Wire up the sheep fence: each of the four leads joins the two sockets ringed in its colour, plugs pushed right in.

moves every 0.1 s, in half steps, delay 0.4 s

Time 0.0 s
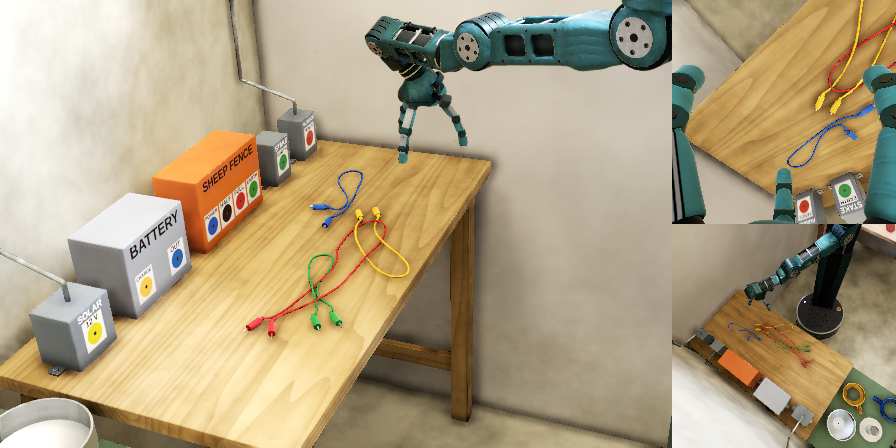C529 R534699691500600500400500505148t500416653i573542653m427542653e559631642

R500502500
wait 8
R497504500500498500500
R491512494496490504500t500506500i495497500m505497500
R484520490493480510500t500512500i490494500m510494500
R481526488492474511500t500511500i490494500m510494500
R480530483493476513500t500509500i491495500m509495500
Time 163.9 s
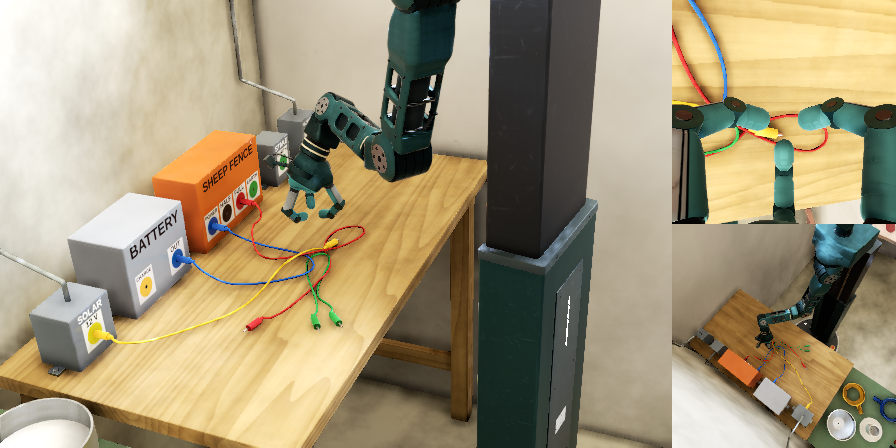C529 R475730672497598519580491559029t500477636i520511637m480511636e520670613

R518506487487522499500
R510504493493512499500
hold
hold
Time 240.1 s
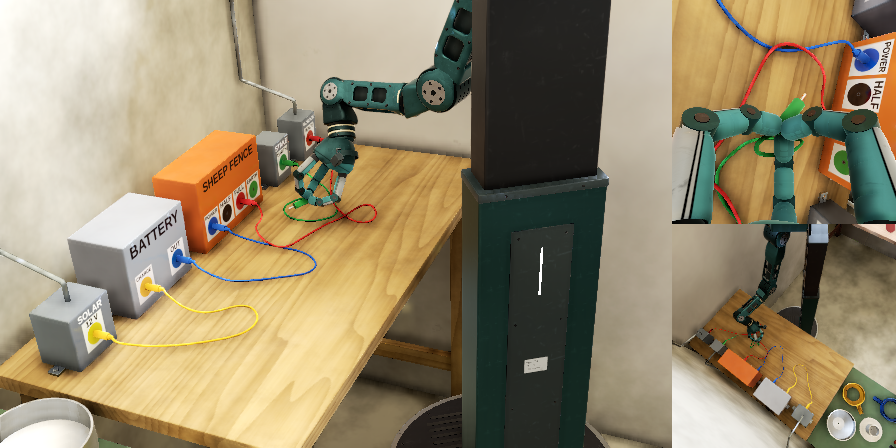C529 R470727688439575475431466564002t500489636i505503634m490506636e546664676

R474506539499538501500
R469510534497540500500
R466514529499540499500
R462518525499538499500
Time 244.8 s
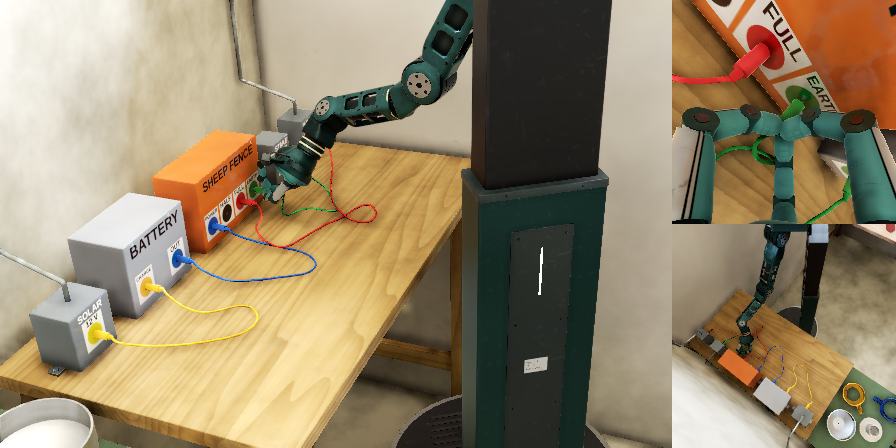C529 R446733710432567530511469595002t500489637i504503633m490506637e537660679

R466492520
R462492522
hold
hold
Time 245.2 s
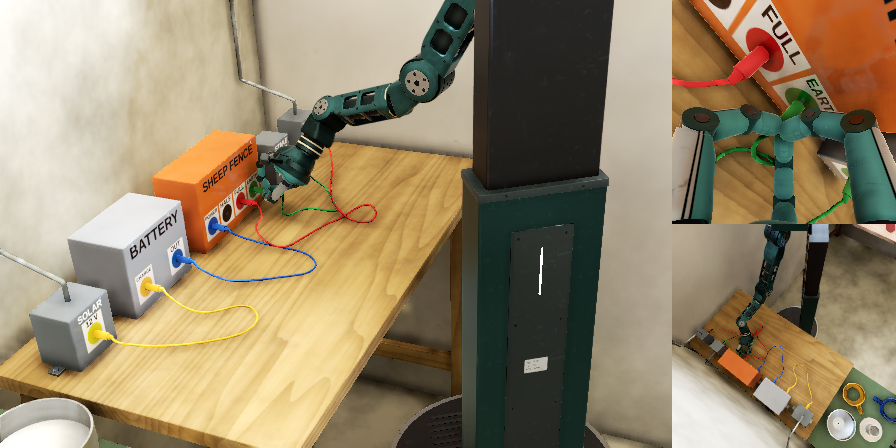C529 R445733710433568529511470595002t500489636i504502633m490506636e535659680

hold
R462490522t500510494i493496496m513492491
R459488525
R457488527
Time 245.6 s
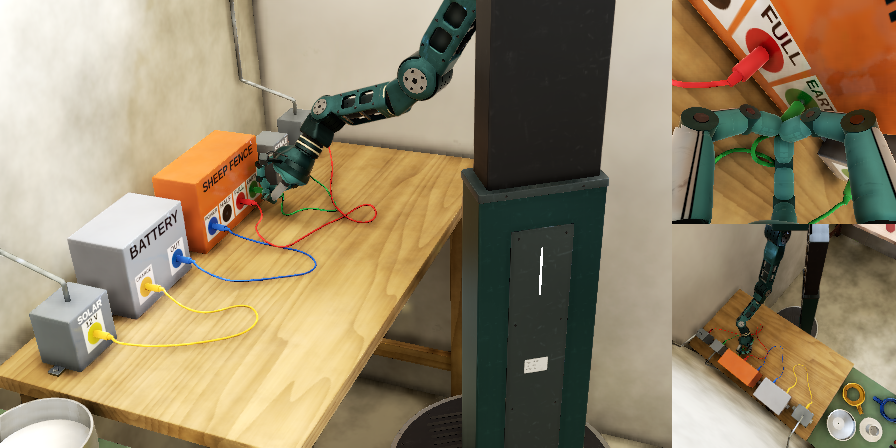C529 R445733710433568529510470595002t500489636i504502632m490506636e534659681

R455486529t500509495i494497497m512493492
R458490526t500508496i496497498m512493493
Rt500507497i498499499m511494494
Rt500505499i501500501m507496497
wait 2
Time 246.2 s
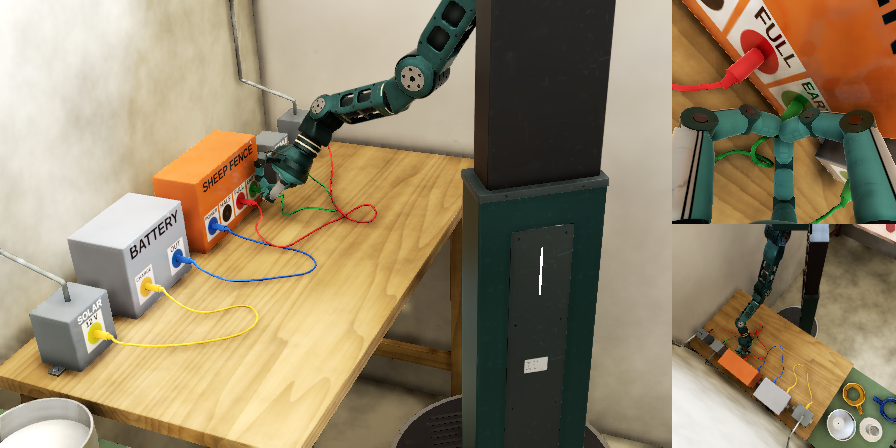C529 R444733711433569529510470595002t500489635i503502632m488507636e533658682

R465490522t500504499
R483496512503500503500t500502500m504498499
R500502503501500501500t500499500m501500500
R503506500i501500500m499500500
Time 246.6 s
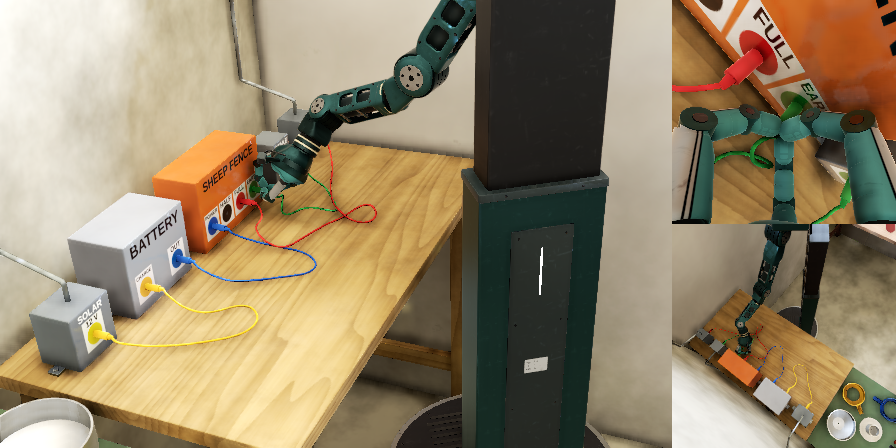C529 R444733711433569529510470595004t500489635i504502633m487507636e533658682

R504506499499500499500t500498500i502501500m498501500
Rt500497500i503502500m497502500
Rt500498500m499501500
Ri506503502m501500500
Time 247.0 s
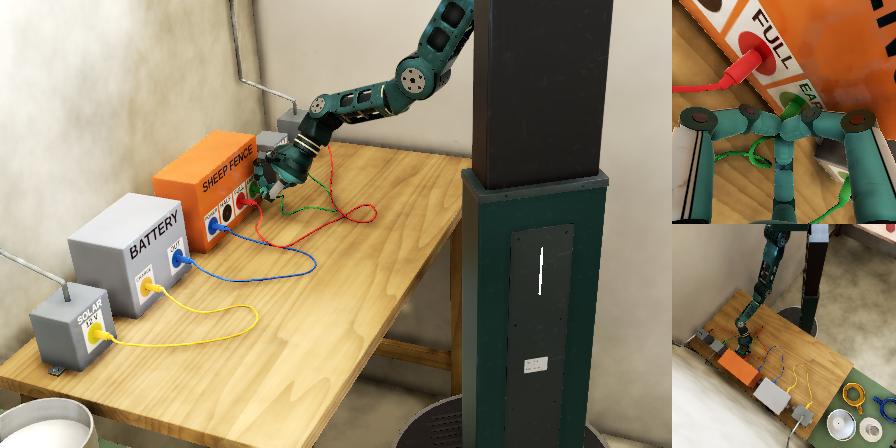C529 R444733712433568529511470595004t500488636i504503633m487507637e535659681

Rt500498501i507504503m500500499
R504496499t500495501i509505503m497502500
R513486493t500495501i507504502m497502500
R534466480
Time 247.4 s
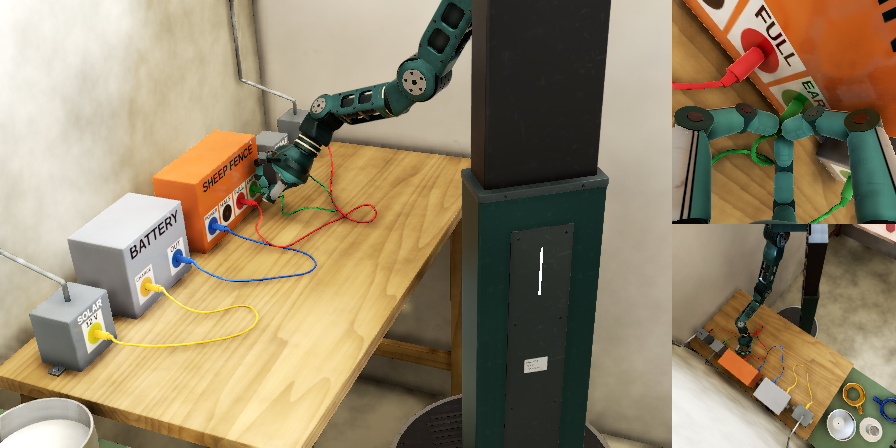C529 R444733711433568529510470595010t500485635i507504633m485509637e535659681

R549450467500498500500
R535458444501496496500
R503480425501494490500
R472506434501496487500
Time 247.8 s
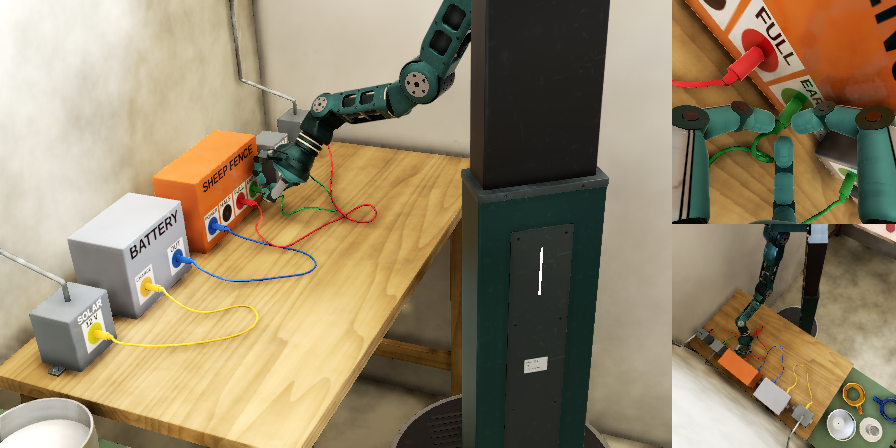C529 R445731711433569529510470595020t500481636i515509636m483510637e538661679

R456522462501498487500
R463520486
hold
hold
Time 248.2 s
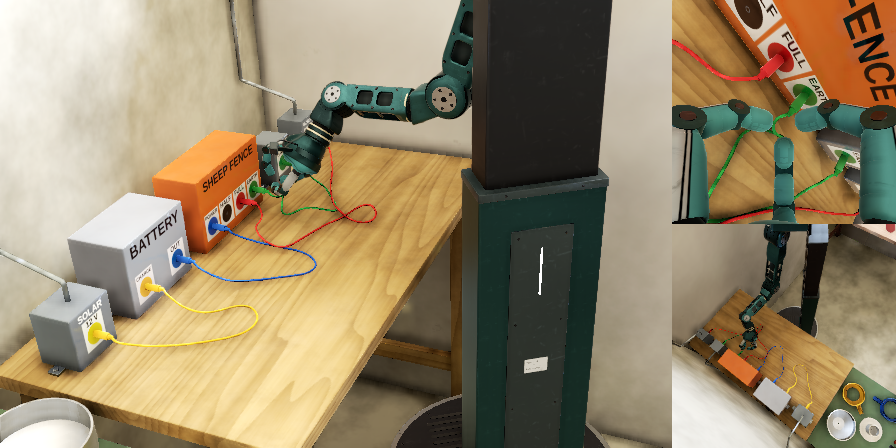C529 R451723698436571527506469595023t500480637i517510636m483510637e546665670

hold
hold
hold
R497504500
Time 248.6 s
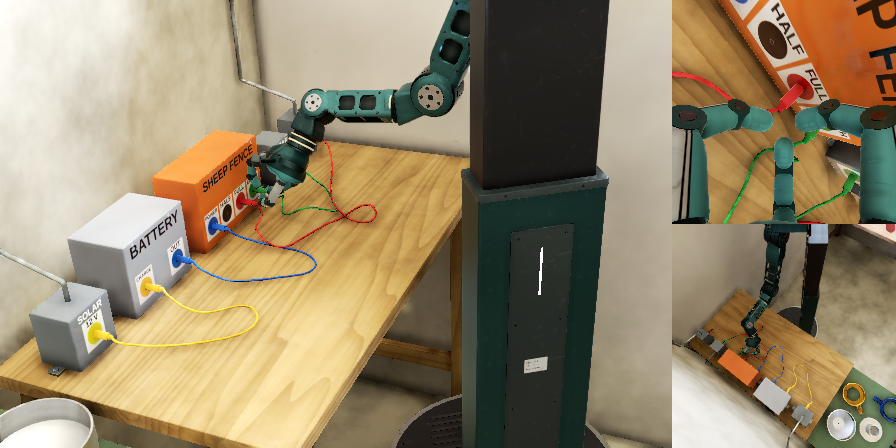C529 R445726695439574528504468595023t500480637i517510636m483510637e541663671

R499504501
hold
hold
R500502500
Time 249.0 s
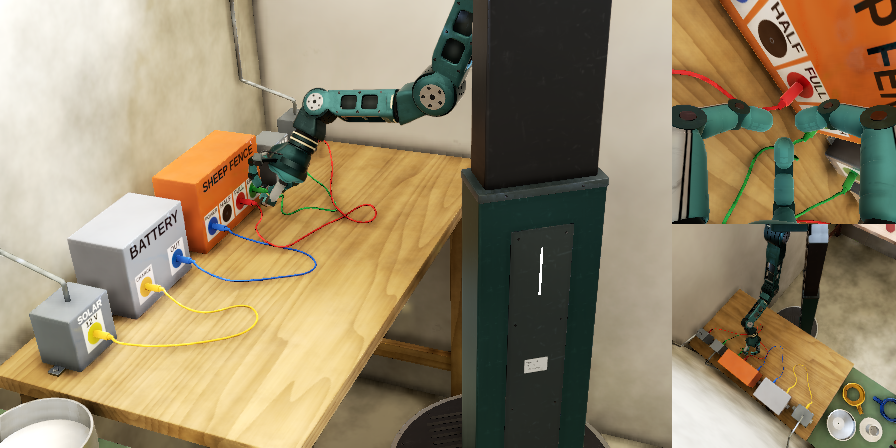C529 R446726695439574527504468595023t500480637i517510636m483510637e541664671

hold
R492510503t500501499i499499499m501499499
R476528510500498500500t500503499i496498498m504498498
R466538515t500501500i499500500m501499500
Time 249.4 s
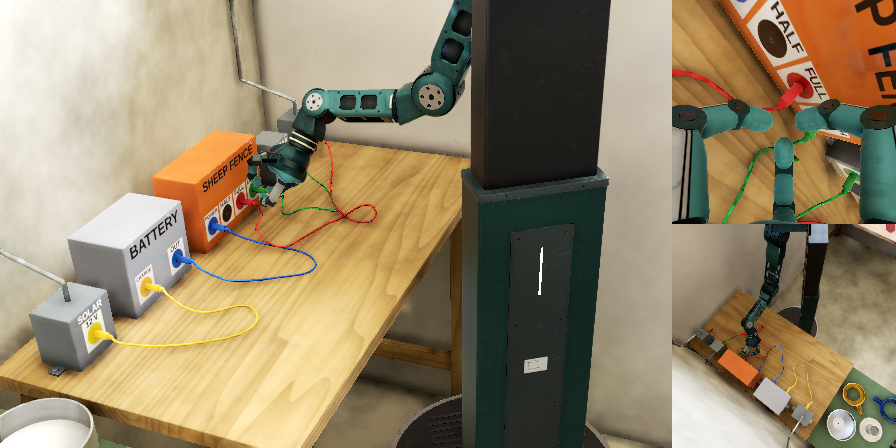C529 R446726695439574527504468595023t500480637i517510636m483510637e541663671

R470534513t500502499i497498499m503498498
R482524507499500499500t500500501i501501501m499500501
R492512503
hold
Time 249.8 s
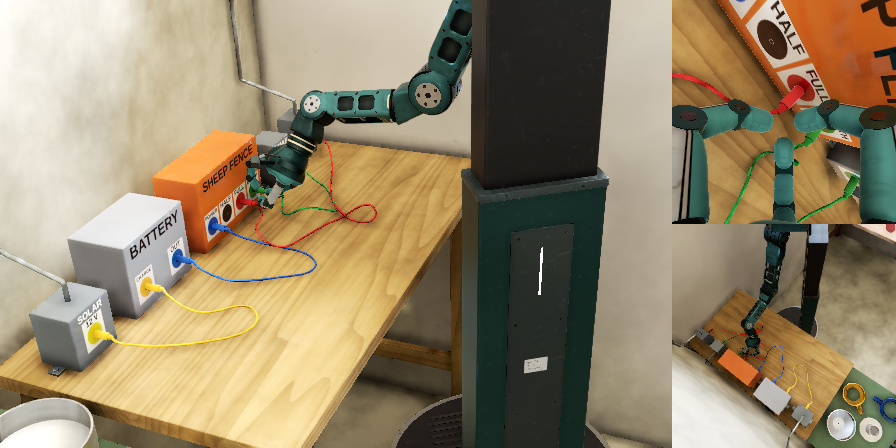C529 R442730696438574527504468595019t500482636i515509635m485509636e535661674

hold
Rt500505500i496498500m504498500
hold
Rt500505500i496498500m504497500
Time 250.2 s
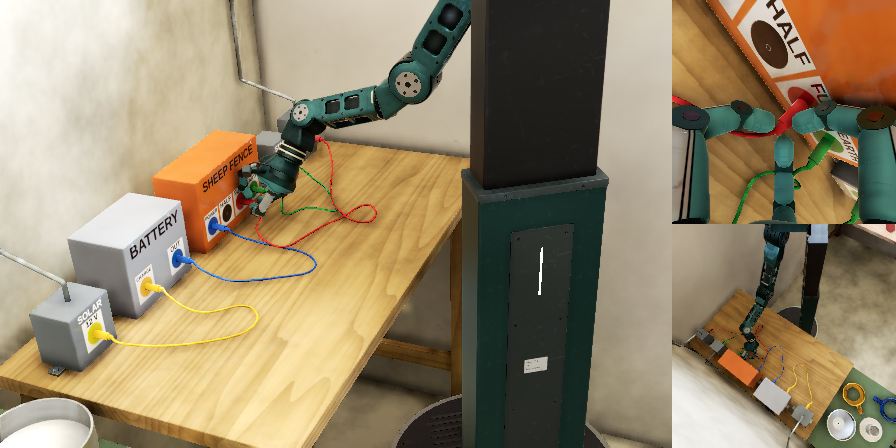C529 R439734697439574527503469595019t500482636i515509636m485509636e530658676

Rt500505500i496498500m504497500
Rt500504500i496498500m504497500
Rt500505500i496498500m504497500
Rt500501499i499499499m502499499
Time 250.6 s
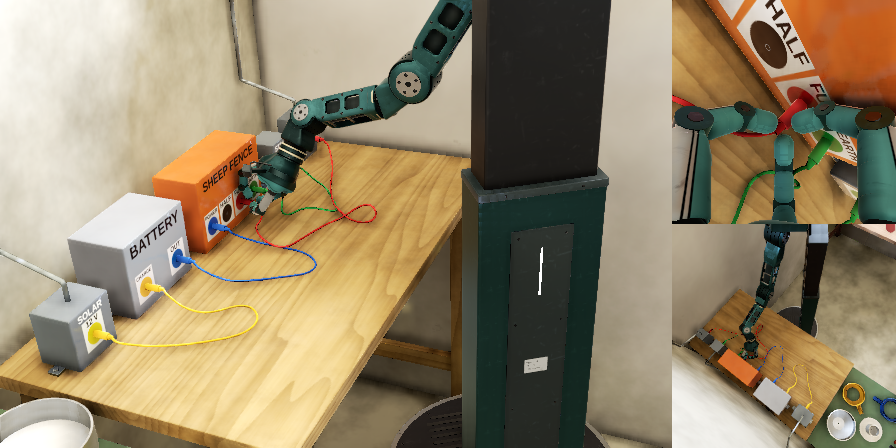C529 R439733697439574527503469595014t500485637i513508636m487508637e530658676

Rt500504497i495497497m506497496
Rt500506496i494496496m508496494
Rt500506496
Ri493496496m509495494
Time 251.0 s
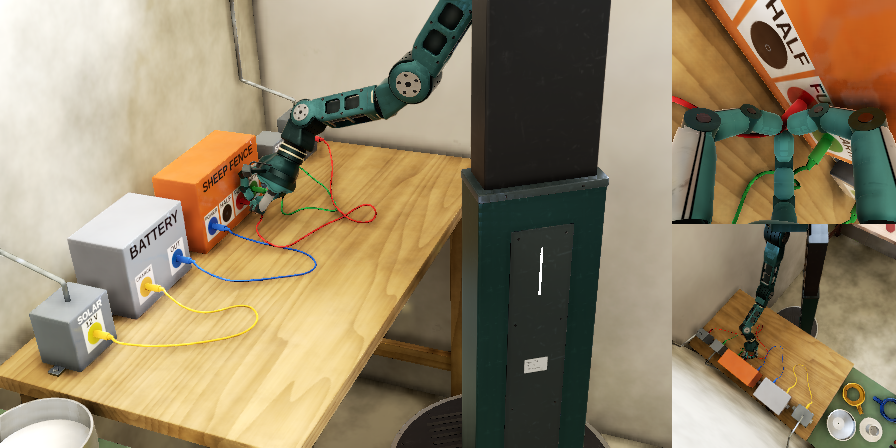C529 R439733697439574527503469595006t500489638i510506637m490506638e530658676

Ri495497497m508495494
hold
Rt500506496i497498498
R494500503501500501500i498499499
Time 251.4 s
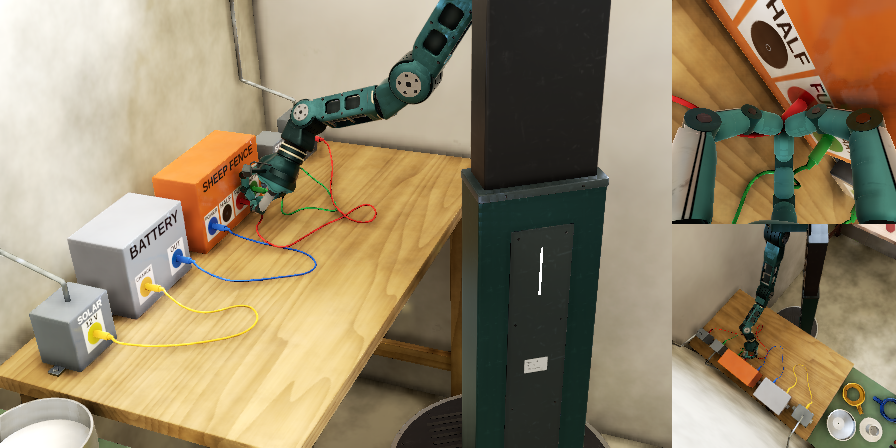C529 R439733697439574527503469595005t500489638i509505635m490506638e531658676

R493498504
R487496507t500507495i497498498m509495493
R483496509501502501500t500508495i496497497m510494492
R480496512t500509494i495497496m511494491
R476496513t500510493i494496495m512493490
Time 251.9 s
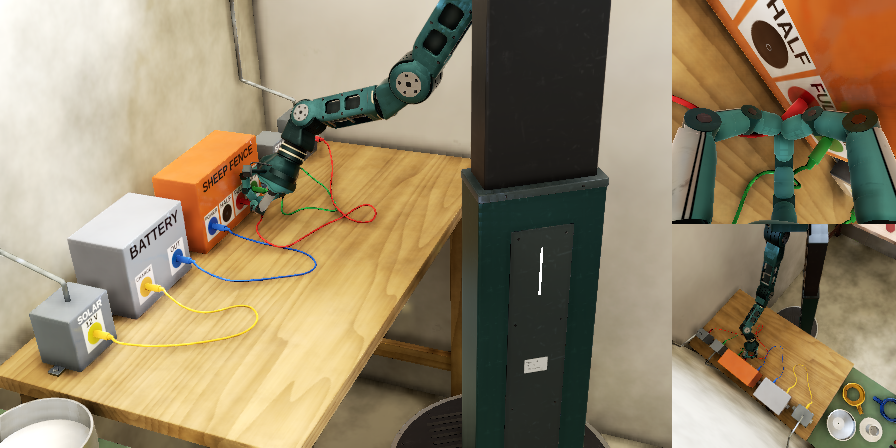C529 R439733697439574527503469595002t500490637i506503634m490506638e531658676

R473494516i493496494m513492489
R471494516t500511493m514492489
R468492519
R463490520i493496495
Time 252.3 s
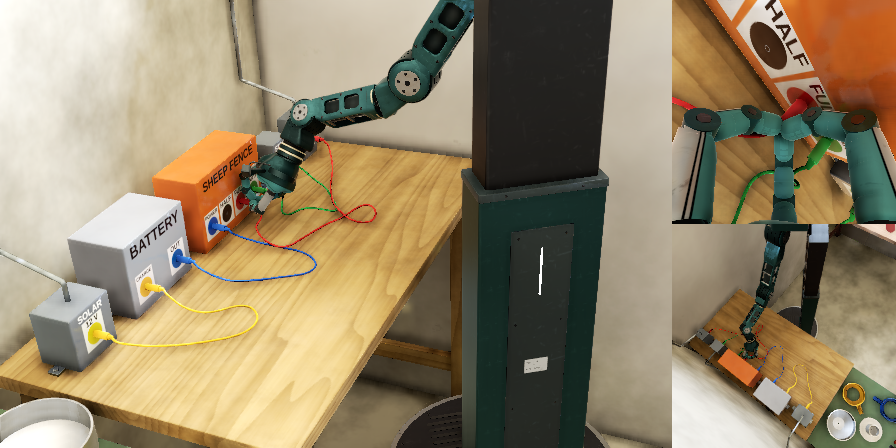C529 R439733697439575527504469595002t500490637i505503634m490506638e530658676

R458488523
R456488525
hold
hold
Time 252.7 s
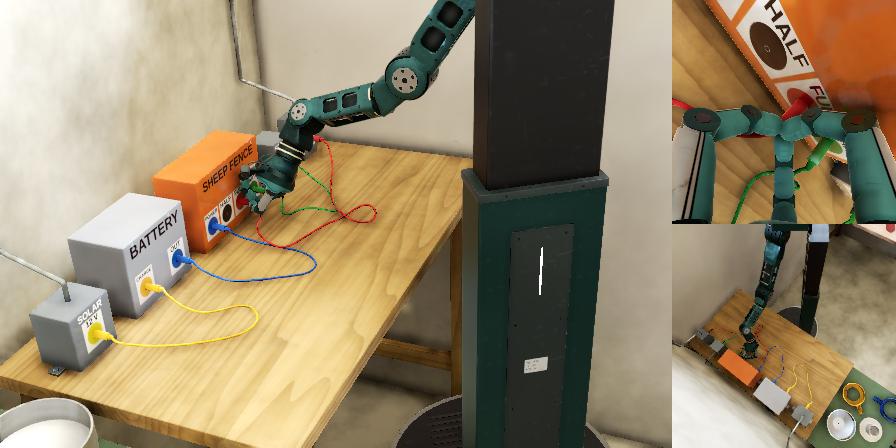C529 R439734697440575527503469595002t500490637i505503633m490506637e528656677

R478496512503500503500
R496502501501500501500t500509495i495497497m512493492
R500504500t500502498i502501501m504498496
R500504500499500499500t500496500i508505503m498501499
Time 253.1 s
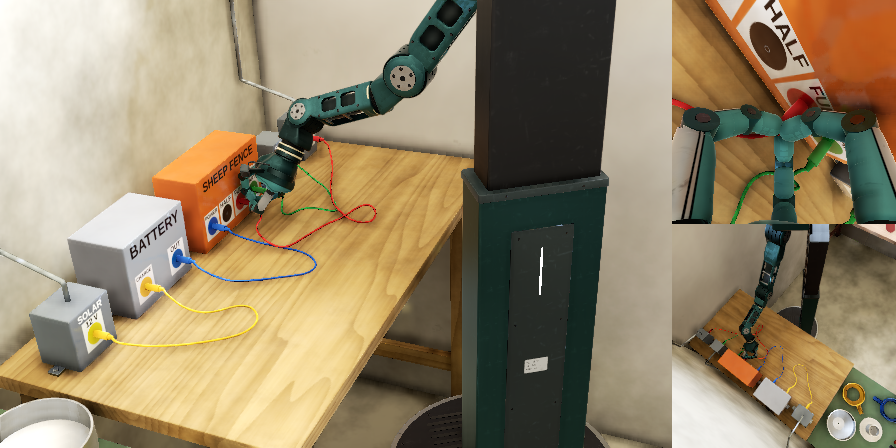C529 R439734698440576526503469595002t500489636i505503633m490506637e526655678

Rt500494499i509505503m496502499
Rt500494500i510506504m495503500
Ri508505504m497502500
R499502501t500498500i504502501m498501500
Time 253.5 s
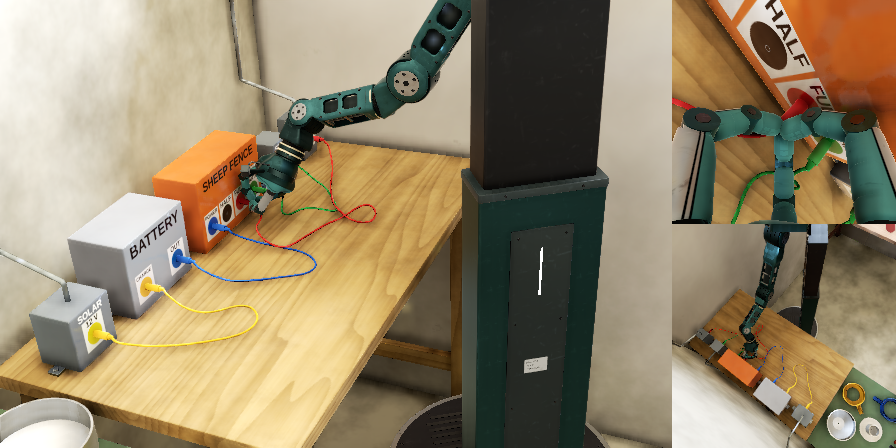C529 R439734698440575526503469595003t500489636i506504633m490506637e530657676

R504496499t500494500i505503500m494503500
R514484494t500488501i511506499m490506500
R535466484t500485503i518510502m486508503
R555450475t500485507i515509508m485508508
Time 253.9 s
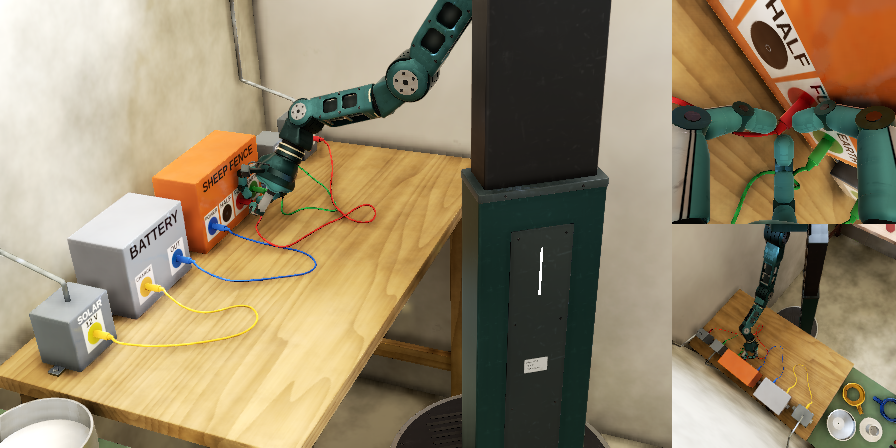C529 R439734697440576526503469595017t500483636i515509637m486508636e529657677

R565438471t500490507i509505508
R565430471501500501500
R555436475
R541446481t500498501
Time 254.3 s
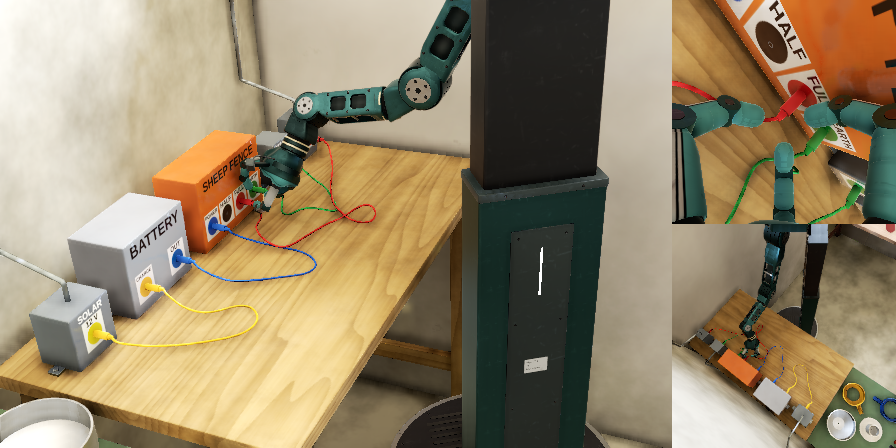C529 R444728695440576526503469595044t500470638i528516638m475515638e535661674

R521468490t500499500
R507488496
hold
hold
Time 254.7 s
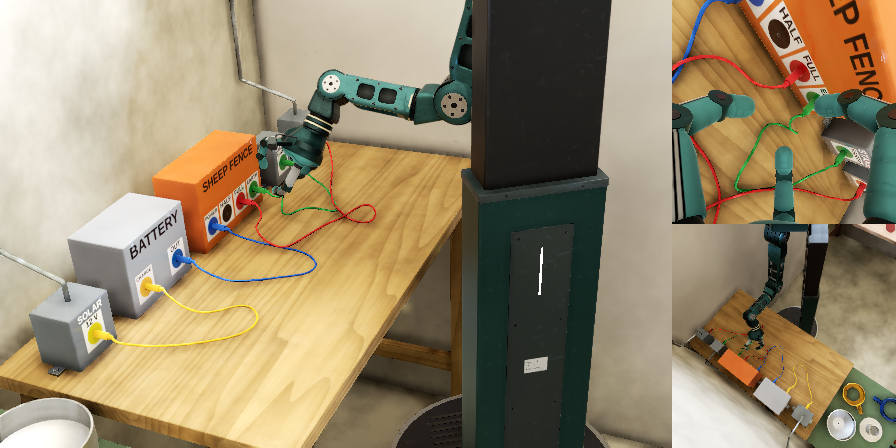C529 R457713689440575526503469595060t500462645i534519645m467519644e553667666

hold
hold
hold
hold
